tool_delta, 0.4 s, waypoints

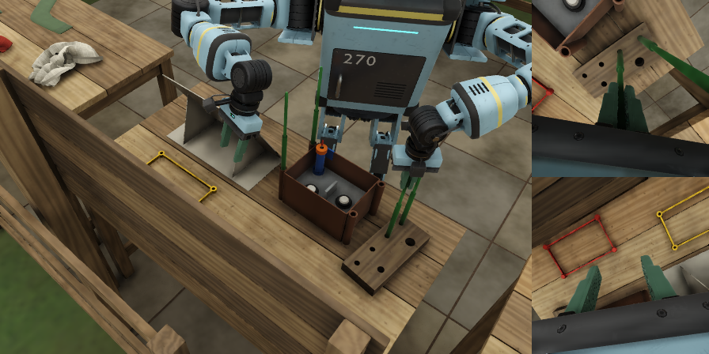R -87 802 775, -26 95 -17, -57 -1 82, 53. L 370 904 749, 1 100 0, 100 -1 -8, 8. Base. Camera 1195, 0 76 65, 100 0 0

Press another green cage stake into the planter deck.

R500500500 L498475385499500496492 B500500500
